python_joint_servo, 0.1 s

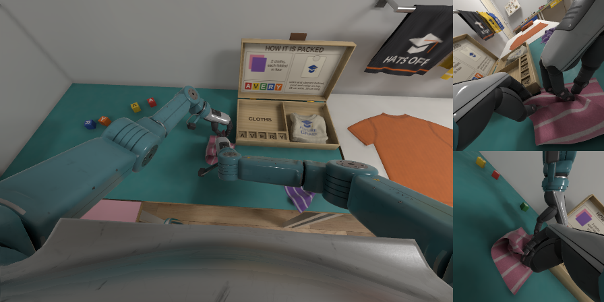R joints 47 8 -91 84 -4 -69 87, 448 42 809, 17 3 -99, 98 14 17, 0, tips 16 43 122, 21 56 124, 5 57 124. L joints 55 -1 -30 26 66 -66 -74, 537 43 818, -12 -9 -99, -25 97 -5, 0, tips 16 -42 122, 21 -57 125, 4 -57 124. Torso joints 379. Base. Head 3 60. Camera 112 3 1418, 50 3 -87, 6 -100 0
right.servo_j([0.826, 0.148, -1.587, 1.470, -0.071, -1.212, 1.513])
right.gripper.move(0.000)
right.move_thumb(0.016, 0.043, 0.122)
right.move_index(0.021, 0.056, 0.124)
right.move_middle(0.005, 0.057, 0.124)
left.servo_j([0.954, -0.024, -0.523, 0.455, 1.143, -1.145, -1.296])
left.gripper.move(0.000)
left.move_thumb(0.016, -0.042, 0.122)
left.move_index(0.021, -0.057, 0.125)
left.move_middle(0.004, -0.057, 0.124)
torso.move(0.379)
base.move(0.000, 0.000, 0.000)
head.move(0.056, 1.048)

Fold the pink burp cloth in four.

right.servo_j([0.826, 0.148, -1.589, 1.470, -0.071, -1.213, 1.511])
right.move_thumb(0.017, 0.051, 0.119)
right.move_index(0.020, 0.050, 0.122)
right.move_middle(0.005, 0.054, 0.123)
left.servo_j([0.936, -0.014, -0.528, 0.497, 1.134, -1.149, -1.268])
left.move_thumb(0.016, -0.051, 0.119)
left.move_index(0.021, -0.049, 0.122)
left.move_middle(0.004, -0.054, 0.123)
